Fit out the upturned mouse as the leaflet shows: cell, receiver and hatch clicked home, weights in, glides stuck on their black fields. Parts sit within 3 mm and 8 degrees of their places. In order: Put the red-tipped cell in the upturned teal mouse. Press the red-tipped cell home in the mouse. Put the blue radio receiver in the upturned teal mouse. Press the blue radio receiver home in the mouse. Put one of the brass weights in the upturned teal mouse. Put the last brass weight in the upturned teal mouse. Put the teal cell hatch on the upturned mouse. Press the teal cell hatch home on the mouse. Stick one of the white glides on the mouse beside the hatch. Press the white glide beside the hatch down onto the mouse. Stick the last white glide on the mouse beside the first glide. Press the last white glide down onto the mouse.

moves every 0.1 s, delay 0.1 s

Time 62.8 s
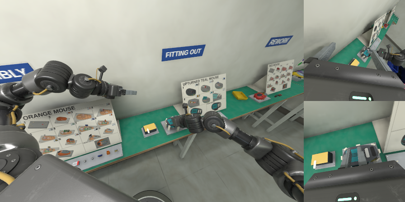C541 R532639360474565571594500535019e609601282 L468584365562552559576479439110e366561316

R456499480503500501500
R455501479503500501500
R455503479502500501500
R455504479502500501500
R456506479503501501500
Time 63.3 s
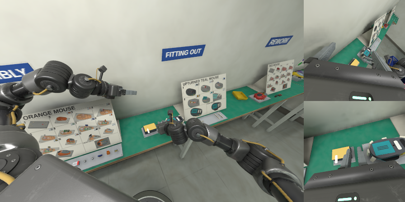C541 R510640350473562574594500535019e595607286 L468584365562552559576479439110e366561316

R460507481503501501500
R466509483502500501500
R476511488
R488511494501500501500
R496507498
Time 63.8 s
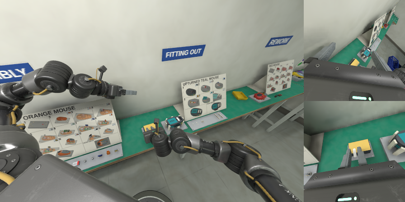C541 R495644343473559576594500534019e586608288 L469584365562552559576479439110e366561316

hold
hold
hold
hold
R500506502
R499512504
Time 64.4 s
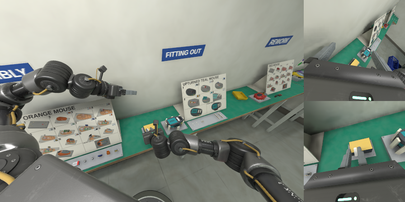C541 R495646343473559576594500534019e585606290 L468584365562552559576479439110e366561316

R499514504
R499511503
R500508502
R500505501
hold
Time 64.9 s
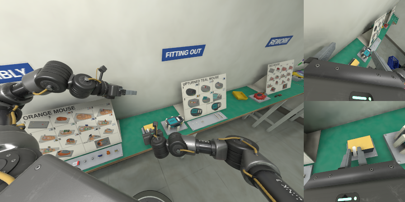C541 R494651345473559576594500534019e585604291 L468584365562552559576479439110e366561316

hold
hold
R500500500500500500481
hold
hold
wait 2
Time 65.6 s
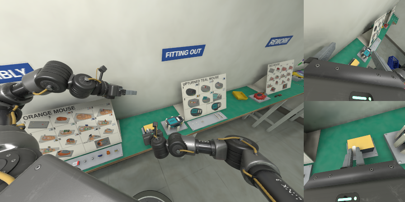C541 R494651345472559576594500534010e584604291 L468584365562552559576479439110e366561316

hold
R500498500
R500496500
R503492501
R510486503
R523482509499500499500
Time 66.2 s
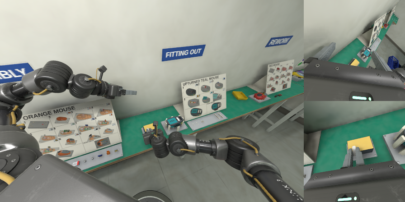C541 R496648345472559576594500534010e586604291 L469584365562552559576479439110e366561316

R538481515498500499500
R548483519497500499500e533501487
R552487520497500499500
R552491520497499498500
R552493521
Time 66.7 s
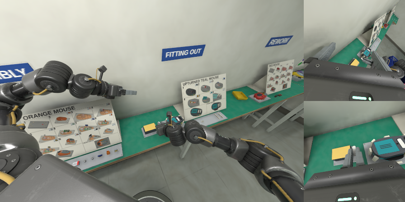C541 R518641354473563573594500534010e602602285 L468584365562552559576479439110e366561316

R553496521497500499500
R554499521497500499500
R553501520497500499500
R548505518498500499500
R538507514499500499500
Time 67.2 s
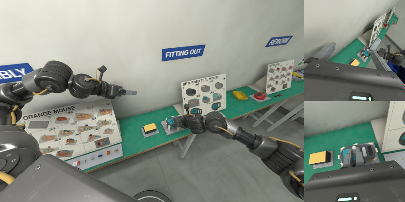C541 R544641364474566570594500535010e616595280 L468584365562552559576479439110e366561316

R526509509499500499500
R513508504
R505507501
hold
hold
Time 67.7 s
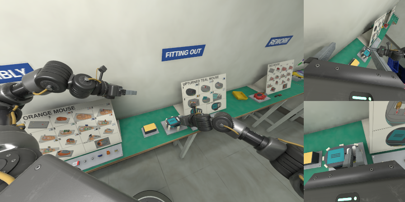C541 R551644367475567570594499535010e619595278 L468584365562552559576479439110e366561316

hold
R500500499500500500510
R500500500500500500506
hold
R500500500
R500498500
R500496500
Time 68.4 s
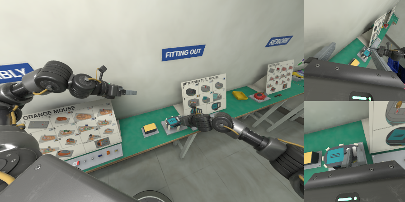C541 R551644366475567570594499535016e619595278 L468584365562552559576479439110e366561316

R502495503
R506498507
R508503508
R505507504
R502508500
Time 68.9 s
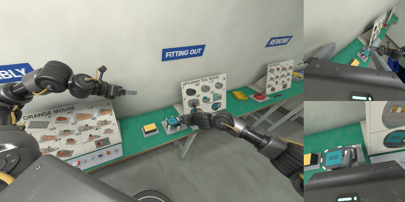C541 R554644369475567570594499535016e619595278 L468584365562552559576479439110e366561316

R500506499
hold
hold
R501504499
R501500499
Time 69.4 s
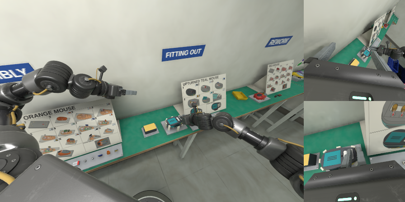C541 R554644369475566570594499535016e619595278 L469584365562552559576479439110e366561316

R500495500
R499490501
R499489501
hold
R500498500
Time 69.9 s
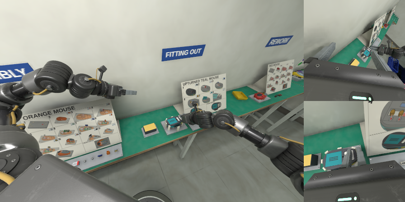C541 R554641369475567570594499535016e620593279 L468584365562552559576479439110e366561316

hold
hold
R500491497500500500540
R499482493500500500540
R498474481500500500540
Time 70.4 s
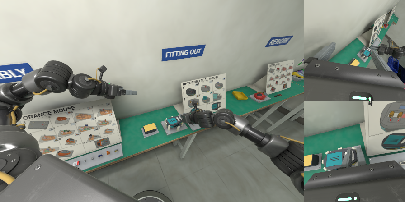C541 R553640369475567570594499535016e620592279 L468584365562552559576479439110e366561316

R497473469500500500540
R497473462500500500540
R496476460500500500540
R496480461500500500540
R496483464499500500531
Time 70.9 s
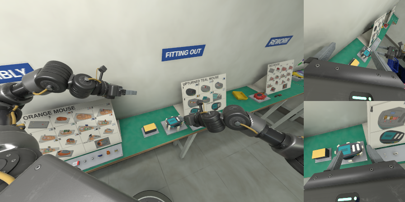C541 R552627354475567570594499535079e626586277 L468584365562552559576479439110e366561316

R497487474
R498491482
R499496491
L501500500
hold
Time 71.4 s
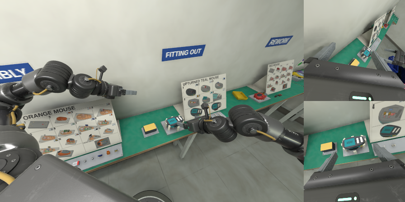C541 R551621342475567570594499534110e628581277 L468584365562552559576479439110e366561316

L500500500
hold
hold
hold
R499500500
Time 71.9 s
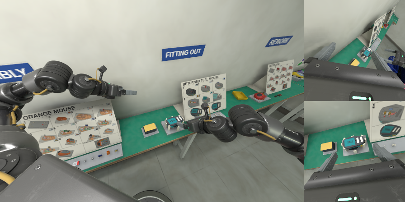C541 R551621342475567569594499535110e628580277 L469584365562552559576479439110e366561316

hold
hold
hold
hold
hold
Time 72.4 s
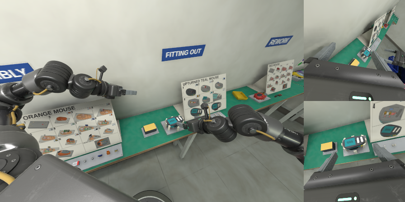C541 R550621342475567569594499535110e628580277 L468584365562552559576479439110e366561316

hold
hold
hold
hold
hold
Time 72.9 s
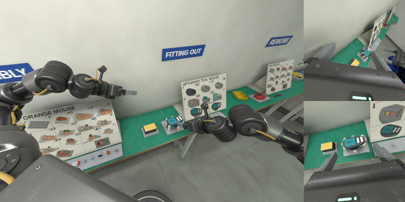C541 R550621342475567569594499535110e628580277 L468584365562552559576479439110e366561316

done
